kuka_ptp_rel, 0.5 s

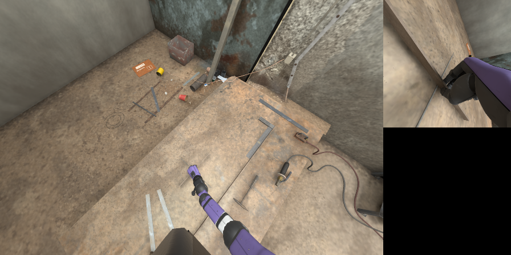R joints 2 -10 47 18 2 -15, 257 -96 21, 0 -40 -91, 100 0 0, 0, tips 15 40 122, 23 55 121, 6 54 122, -8 29 64, -17 31 57. Torso joints 23. Base. Camera 238 -41 1081, 24 -27 -93, -74 -67 0

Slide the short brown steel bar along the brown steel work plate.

PTP_REL {A1 0.38, A2 0.12, A3 -0.04, A4 -0.21, A5 0.06, A6 -0.31}
SET_thumb({thumb_x -1.0, thumb_y -0.5, thumb_z 0.8})
SET_index({index_x -0.2, index_y -1.0, index_z -0.8})
SET_middle({middle_x 0.1, middle_y 1.0, middle_z 0.0})
SET_base({forward 1.7, left 87.9, turn_left 0.01})
